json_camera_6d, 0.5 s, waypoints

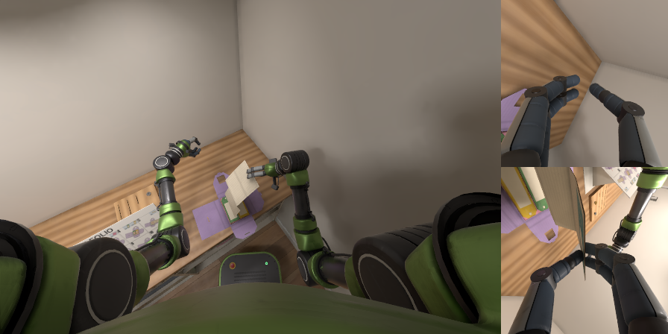R -1 34 744, -85 20 49, -52 -14 -84, 0, tips 0 -8 145, 12 5 146, -12 5 145. L -294 -114 930, 31 -20 93, 28 -91 -29, 14, tips 0 16 145, 12 -15 147, -12 -15 147. Base. Camera 1776, 0 -53 -85
{"right": {"position": [-0.001, 0.034, 0.744], "rotation": [0.099, 0.971, -0.218, -0.523, -0.135, -0.842], "gripper": 0.000, "thumb": [0.000, -0.008, 0.145], "index": [0.012, 0.005, 0.146], "middle": [-0.012, 0.005, 0.145]}, "left": {"position": [-0.294, -0.114, 0.930], "rotation": [-0.908, -0.353, 0.227, 0.282, -0.914, -0.293], "gripper": 0.014, "thumb": [0.000, 0.016, 0.145], "index": [0.012, -0.015, 0.147], "middle": [-0.012, -0.015, 0.147]}, "base": [0.000, 0.000, 0.000]}

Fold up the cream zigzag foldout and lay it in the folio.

{"right": {"position": [-0.006, 0.060, 0.783], "rotation": [0.135, 0.975, -0.175, -0.598, -0.061, -0.799], "gripper": 0.000, "thumb": [0.000, 0.003, 0.140], "index": [0.012, -0.003, 0.142], "middle": [-0.012, -0.005, 0.141]}, "left": {"position": [-0.294, -0.114, 0.930], "rotation": [-0.908, -0.353, 0.227, 0.282, -0.914, -0.293], "gripper": 0.014, "thumb": [0.000, 0.016, 0.146], "index": [0.012, -0.015, 0.147], "middle": [-0.012, -0.016, 0.147]}, "base": [0.000, 0.000, 0.000]}
